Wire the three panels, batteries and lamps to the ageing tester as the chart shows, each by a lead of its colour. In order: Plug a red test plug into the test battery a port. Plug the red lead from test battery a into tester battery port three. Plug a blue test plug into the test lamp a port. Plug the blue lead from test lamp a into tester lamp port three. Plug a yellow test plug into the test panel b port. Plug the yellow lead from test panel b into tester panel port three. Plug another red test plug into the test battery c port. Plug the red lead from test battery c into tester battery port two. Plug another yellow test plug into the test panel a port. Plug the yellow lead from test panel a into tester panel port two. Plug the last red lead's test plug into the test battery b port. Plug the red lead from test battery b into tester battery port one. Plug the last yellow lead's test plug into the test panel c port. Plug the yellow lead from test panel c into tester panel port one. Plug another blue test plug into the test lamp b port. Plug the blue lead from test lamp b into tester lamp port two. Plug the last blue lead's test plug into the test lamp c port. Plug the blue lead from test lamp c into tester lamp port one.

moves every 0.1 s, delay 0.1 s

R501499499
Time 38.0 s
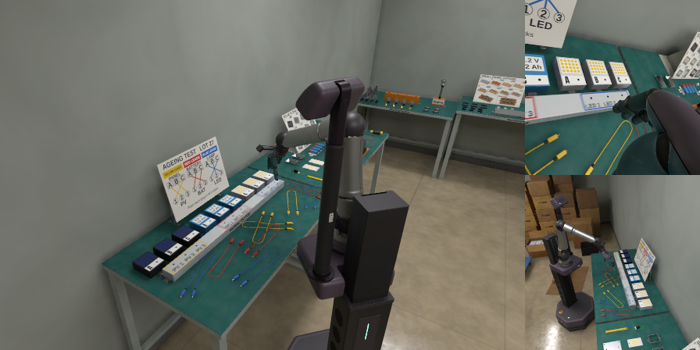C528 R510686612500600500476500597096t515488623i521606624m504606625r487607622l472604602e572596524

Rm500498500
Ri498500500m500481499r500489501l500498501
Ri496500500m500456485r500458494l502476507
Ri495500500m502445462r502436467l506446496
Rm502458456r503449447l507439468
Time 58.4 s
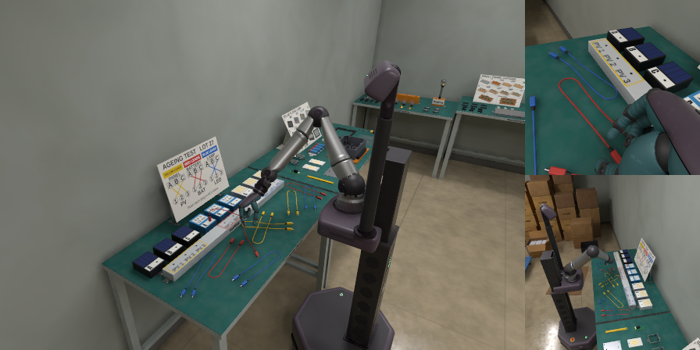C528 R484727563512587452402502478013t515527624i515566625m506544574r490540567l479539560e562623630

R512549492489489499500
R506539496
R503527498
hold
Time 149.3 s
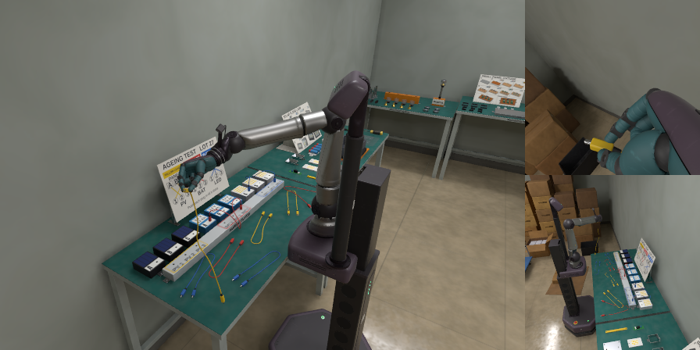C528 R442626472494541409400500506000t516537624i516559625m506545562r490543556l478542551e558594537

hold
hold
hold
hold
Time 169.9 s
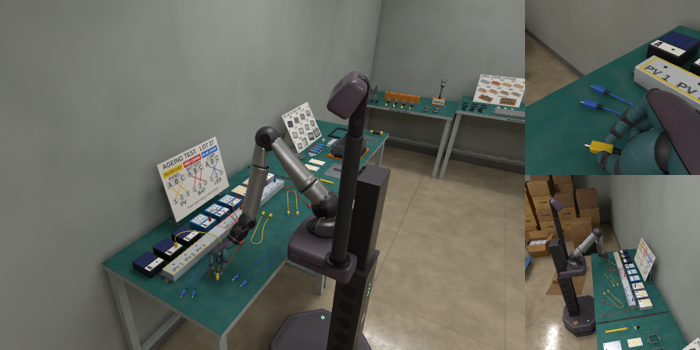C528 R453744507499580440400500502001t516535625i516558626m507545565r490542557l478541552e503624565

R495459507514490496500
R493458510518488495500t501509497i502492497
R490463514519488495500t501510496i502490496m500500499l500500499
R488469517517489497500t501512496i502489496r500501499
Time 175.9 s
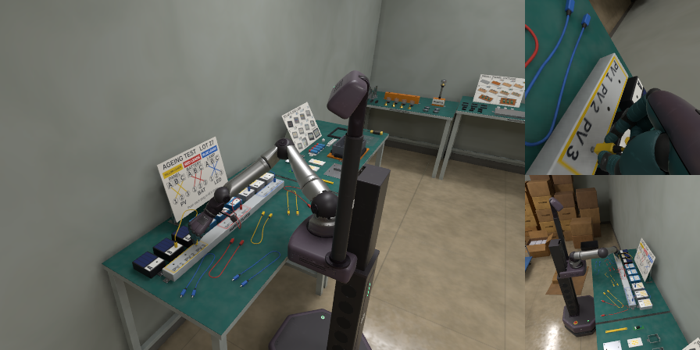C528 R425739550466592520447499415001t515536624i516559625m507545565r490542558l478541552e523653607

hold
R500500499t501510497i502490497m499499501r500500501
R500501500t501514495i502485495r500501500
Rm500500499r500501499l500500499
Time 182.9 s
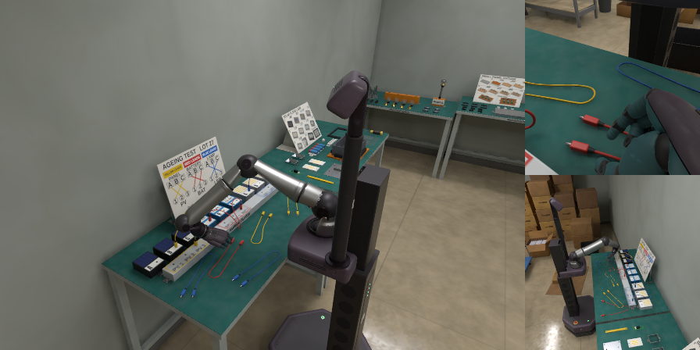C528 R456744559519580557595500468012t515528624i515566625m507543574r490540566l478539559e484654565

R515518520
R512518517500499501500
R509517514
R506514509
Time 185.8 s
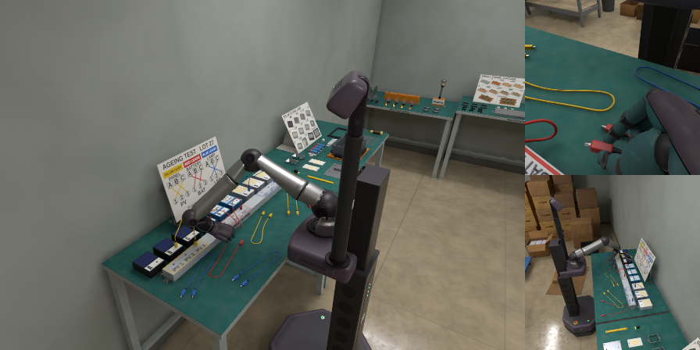C528 R461744568518580557595500469000t515536625i516558627m507545565r490541558l479541552e487650570

R503445541482519509500t501511497r500501499e545471539
R505442558478524513500t502512496i502487496m500500499l500501499e555474547
R506452571477527516500t502514495i502486495r500501499
R507467578477529518500t502515495i502484495m500500498r500501499
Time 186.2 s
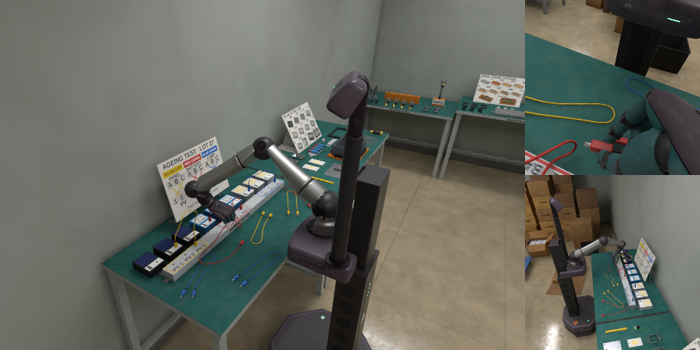C528 R460726581520591535586501449000t516536625i516558627m507545564r490542557l478541552e499641581

R508482581478529520500t502516494i502482493
R510492582480529522500t502518494i503481493
R510497581482528524500
R510499580484528525500t502517494
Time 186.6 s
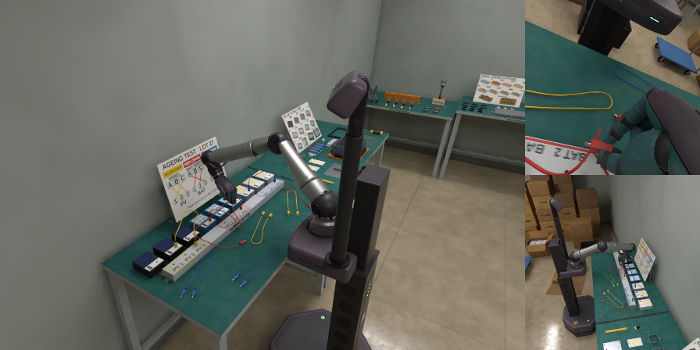C528 R461720606506600505565500424000t516536625i516558627m507545563r490543556l478542551e515642597

R510500579486528526500
R510501576489528527500
R510505568492528527500
R509511556494526526500
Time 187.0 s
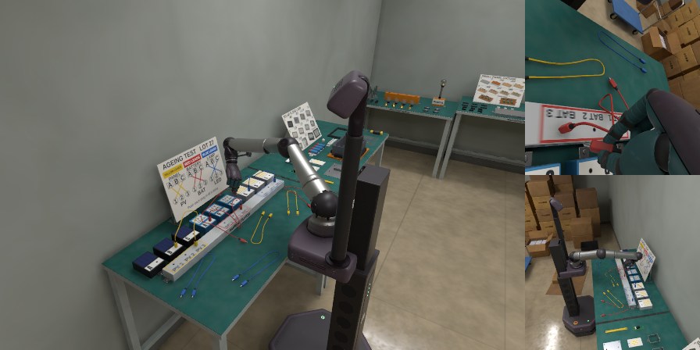C528 R461721631477597490537499407000t516537625i516558627m507545563r490543556l478542551e527652609

R507521540496521522500
R504531523498514515500
R502534510
R501529503t502513496i502487496l500500499
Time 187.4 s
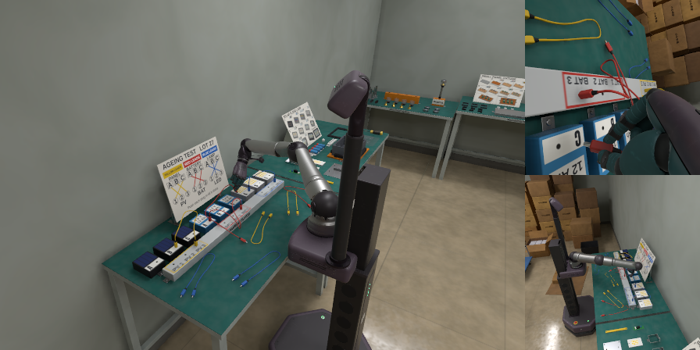C528 R461728645454588492515499401000t516537625i516558627m507545563r490543556l478542551e539661616

R500519500t502509497i501491497
R501510499m500500501l501500500
hold
Rt501510497i501490497r500500501
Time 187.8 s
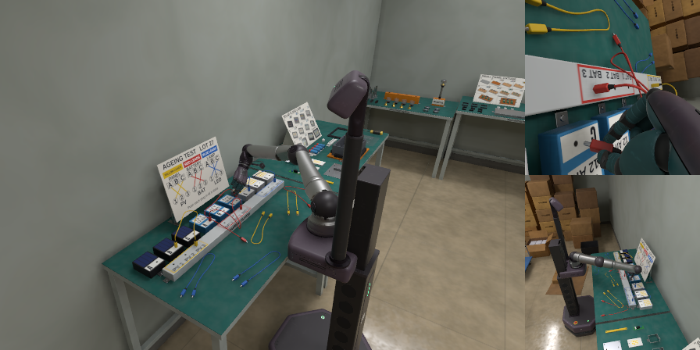C528 R461734645453588493514500401000t516536625i516558627m507545563r490543556l478542551e540665617

hold
hold
hold
hold
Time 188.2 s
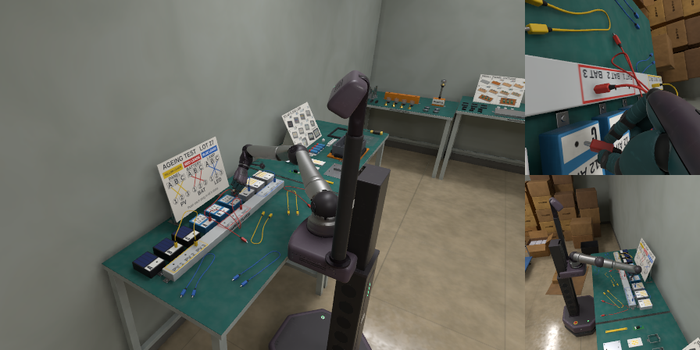C528 R461734645453588493514500401000t516537624i516559627m507545564r490543557l479542551e540665617

R500499498
hold
R500499498
hold
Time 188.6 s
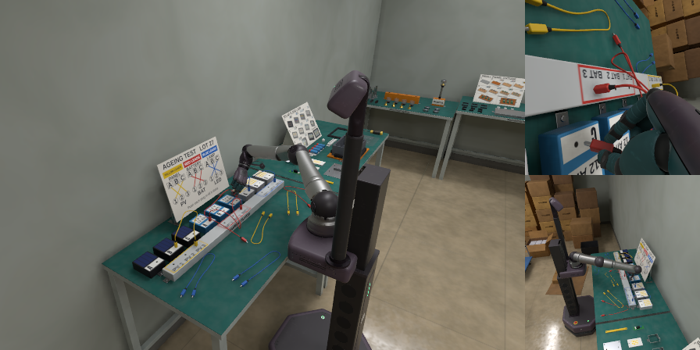C528 R461734645453588493514500401000t516537624i516559627m507545564r490543557l479542551e540665617

hold
hold
hold
hold
hold
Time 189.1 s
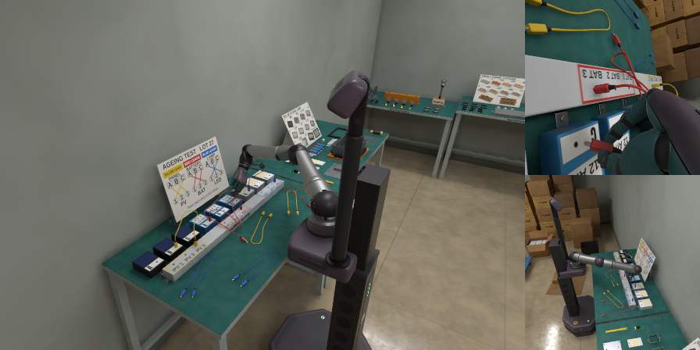C528 R461734645453588493514500401000t516537624i516559627m507545564r490543557l479542551e540665617

hold
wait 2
R500500499
R500504500
R500509501t501509497m500500501l500499501
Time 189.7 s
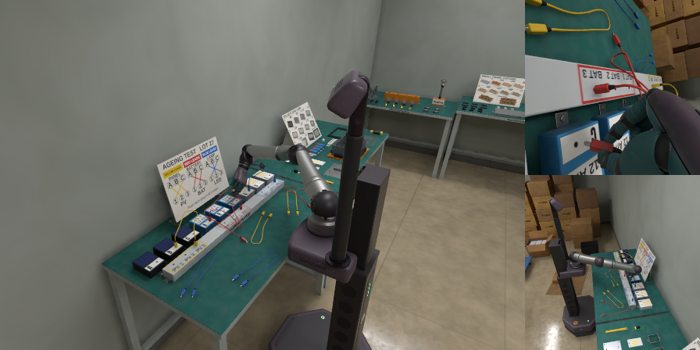C528 R461734645453588493514500401000t516537624i516559627m507545564r490543557l479542551e540665617

R499510500
R497509498
R496507496r500499501
R497506496i501490497m500500501
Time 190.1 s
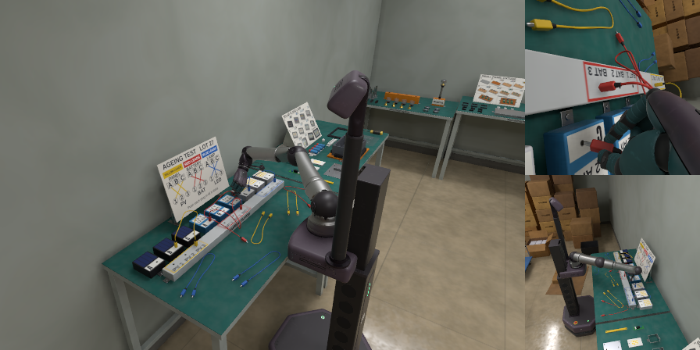C528 R461737645453588493514500401000t516537624i516559627m507545565r490543557l478541552e539667617

R500503498499500498500
R503501500498500496500
R506499501498500495500
R507499502498500494500
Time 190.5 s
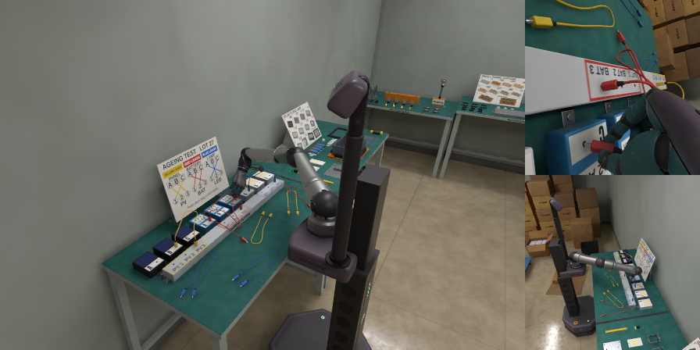C528 R460739645454589492514499401000t515537624i515559627m507545565r490542558l478541552e537668617

R508499502498500493500
R507499502498500493500t502510497i502488496m500500499r500501499
R506500502t502512497i502486496
R504500501t502513496i502485495m500500498r500501498l500501499
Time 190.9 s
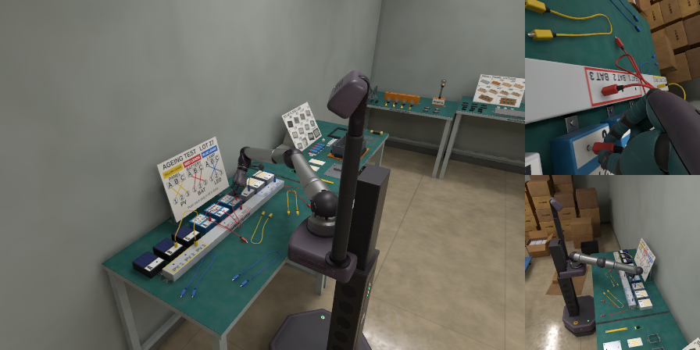C528 R462739646461591490514495401000t515537624i515559627m507545565r490542558l478541552e534670616

Rt501513496i503482494
Rt502514495i504480493
Rm500500499
Ri503481493
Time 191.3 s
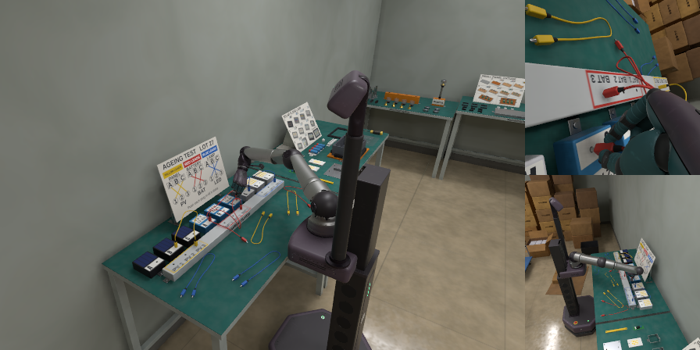C528 R463739646463592490514495401000t514537624i516559627m507545564r490543556l478542551e533670616

hold
Rt503522491i502474488
Rt505530486i506466483
Rt505531486
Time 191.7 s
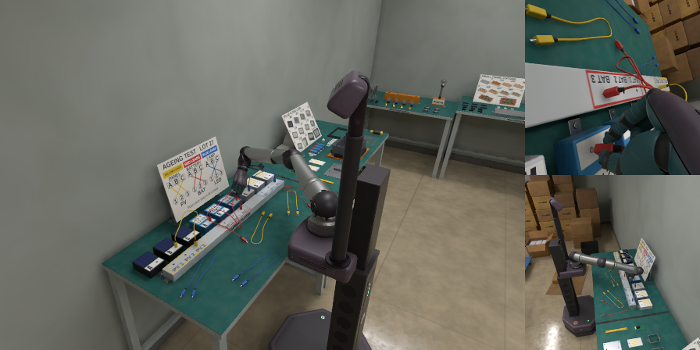C528 R463739646463592490514495401000t514537624i517558627m507545563r490543556l478542551e533670616

hold
R500501500
R500503500
R499505500
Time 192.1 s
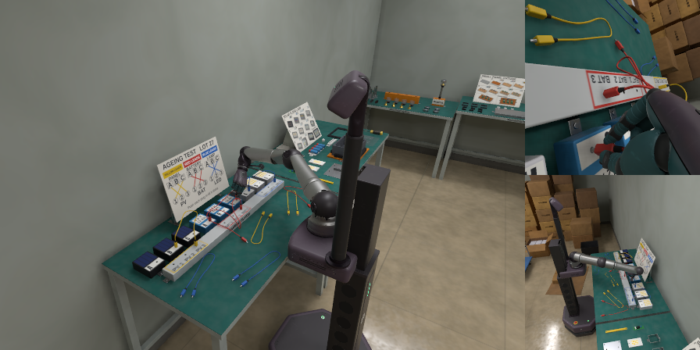C528 R463739646463592490514495401000t513537624i516557627m507545563r490543556l478542551e533671616

R500508501
R500510501
R500511501
R500512501
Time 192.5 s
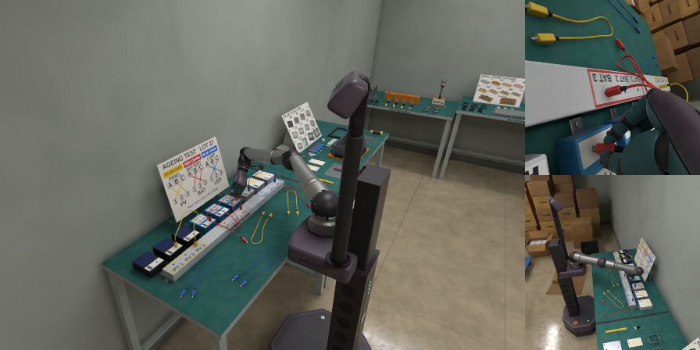C528 R463740646462592490514494401000t513538624i516558627m507545563r490543556l478542551e532672616

R500512502
hold
hold
R499508501
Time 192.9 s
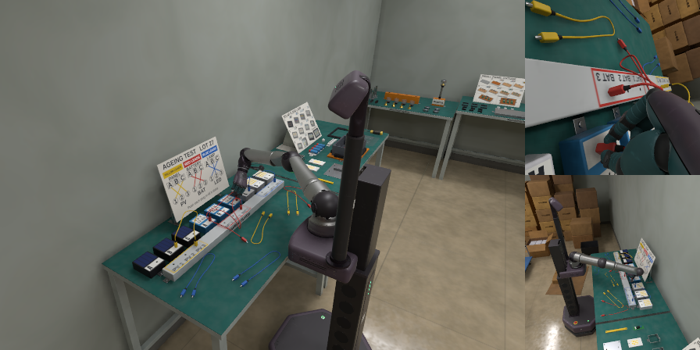C528 R463741646462592489514494401000t512538624i516558627m507545563r490543556l478542551e532673616

hold
hold
R499502499
R500497498
R500495498
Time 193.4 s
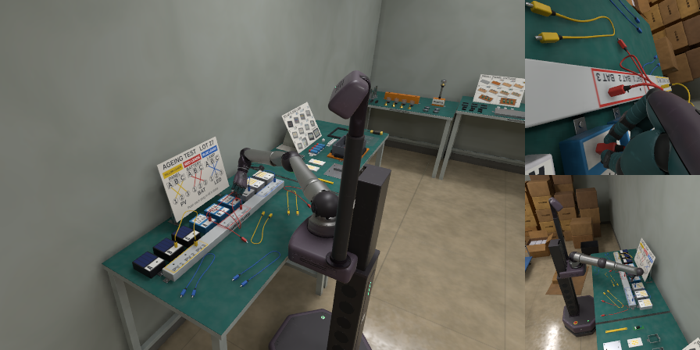C528 R463741646463592489514494401000t512538624i516558627m507545563r490543556l478542551e532673616

Rt506530486
Rt505521491i505475489m500500502r500499502l501499501
Rt503504497i502493496m500500504r500497504l501497503
Rt502492500i499507499m500498508r500498506l501498507
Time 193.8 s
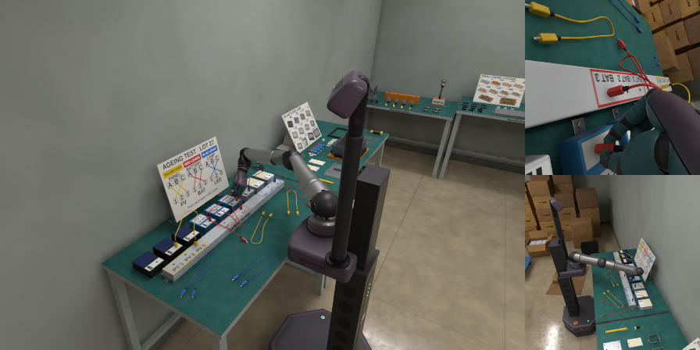C528 R463741646463592490514495401000t513538624i516558627m507545563r490543557l478542551e533671616

Rt502491500i500509499m499499509
Rt501490500i499509499r500500503
R501499499t500495501i499504500m500500502r500500502l500500502
R504497499t500499500m500500501r500500502
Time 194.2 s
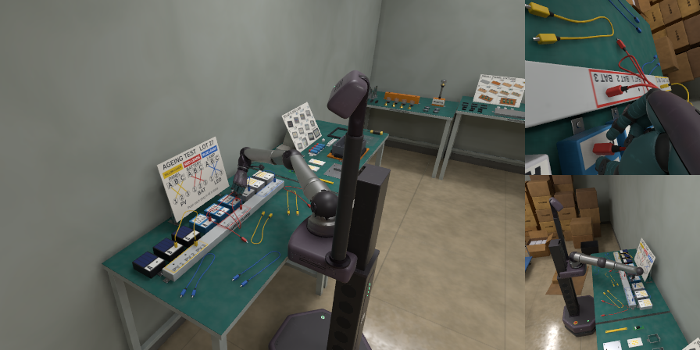C528 R463740646463592490514495401013t515527624i516566625m506544573r490541563l479539558e533671616

R509492499i500499500m500500501r500500502l500500501
R517484500i500499500r500500502
R522475500
R522463501
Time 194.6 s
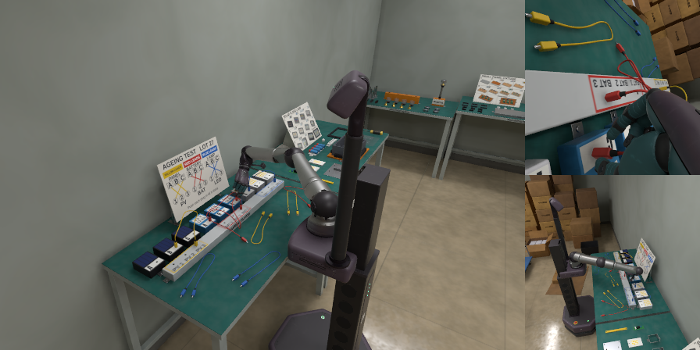C528 R466738646463592490514495401012t515527624i515566625m506543574r490540565l479539559e536669616

R517454499500501499500e518474498
R509452494500503497500
R502458485500506493500
R494471471500512488500
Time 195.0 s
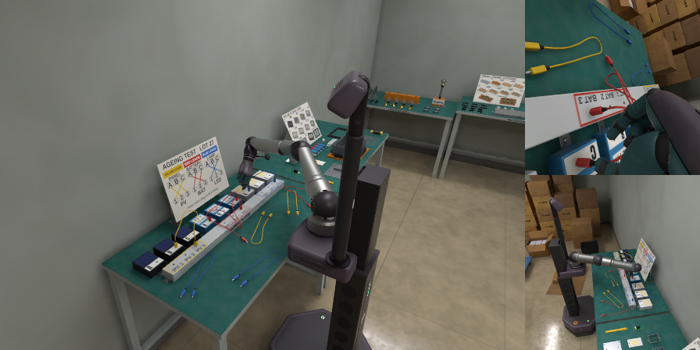C528 R472723646464593491512495401012t515528624i515566625m506543574r490540566l479539559e542660616

R489483457500517483500
R486493443500520480500
R485497433499522479500
R485498428497522479500
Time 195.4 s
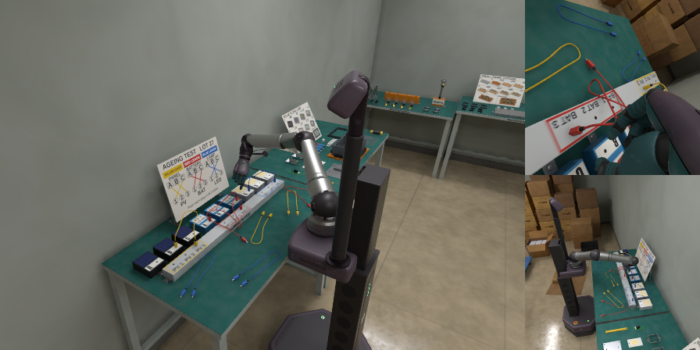C528 R469718633481598497493496400012t515528624i515566625m506543574r490540566l479539559e545647612

R487499426496522479500
R488500426494522479500
R490502427493522479500
R492509429491522480500
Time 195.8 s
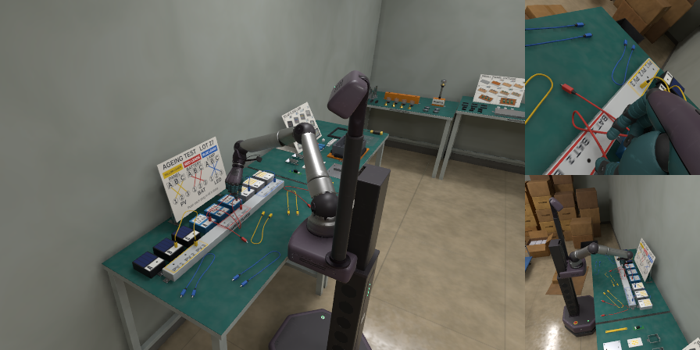C528 R467718608505600496467498406012t515528624i515566625m506543574r490540566l479539559e544634605

R494519433490522481500
R496534443490521483500
R497545455490518485500
R499551471492513489500
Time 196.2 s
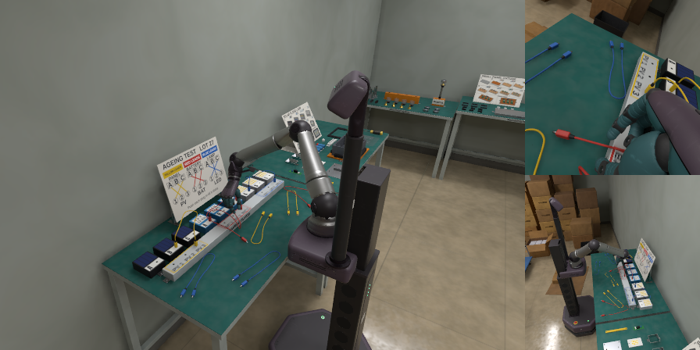C528 R466725587524595483445499417012t515528624i515566625m506543574r490540566l479539559e539630600

R500550484495508494500
R501541492
R501529497
R501516499
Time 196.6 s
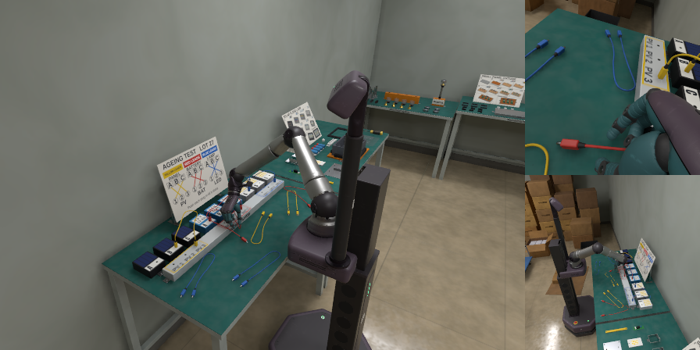C528 R467739581530592475437499422012t515528624i515566625m506543574r490540566l479539559e533638604

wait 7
R501499500
hold
hold
R505504492498497497500
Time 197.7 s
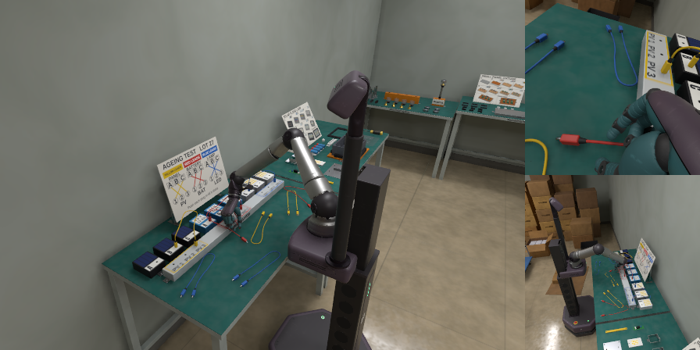C528 R467743581530592475437499422012t515528624i515566625m506543574r490540566l479539559e532640605

R509509485496493494500
R513513478494490492500
R514514478494489491500
R513514482
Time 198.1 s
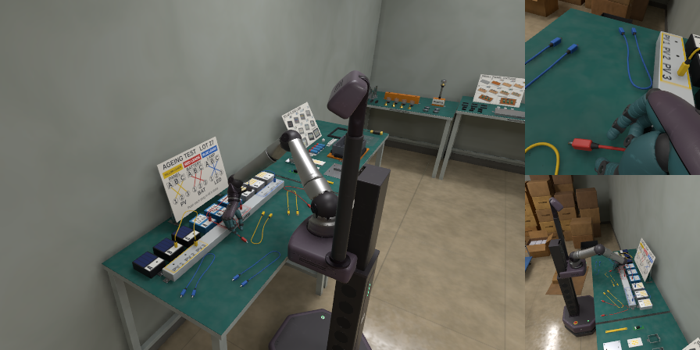C528 R470746577537589474443500418012t515528624i515566625m506543574r490540566l479539559e529643605

R511514488498495496500
R508512493
R505509496t500504500i500495500
hold
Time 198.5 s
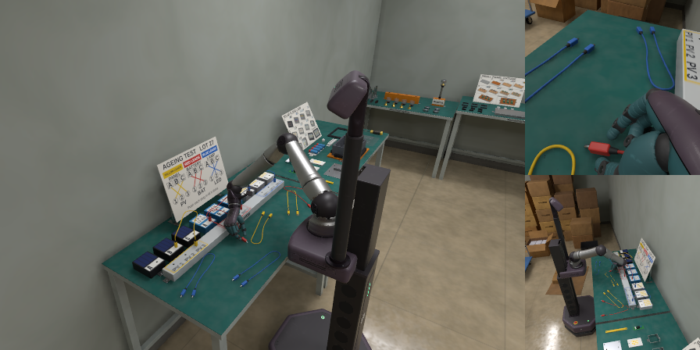C528 R473751573543586474448500415012t515528624i515566625m506543574r490540566l479539559e526646606

R501503499t500504500i501495500
Rt500503500i501495500
Rt500503500i501495500
Rt500503500i500495500
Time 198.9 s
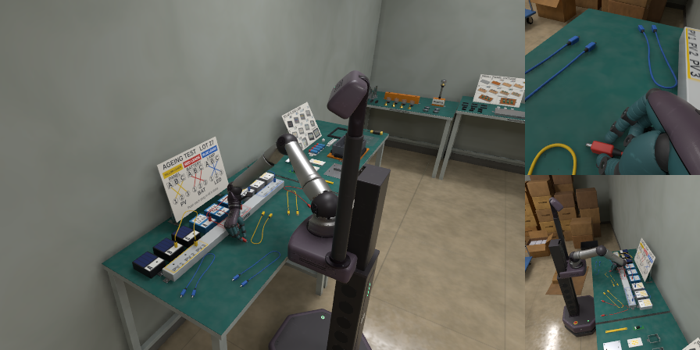C528 R474752572543586474448500414004t515532624i516560626m506544574r490540566l479539559e526647606

Rt499504500i500495500
Rt500503499i500495498
R501499500t501510497i502489496m500500498r500500498l500500498
R501496500t502517495i503483494m500500497r500500497
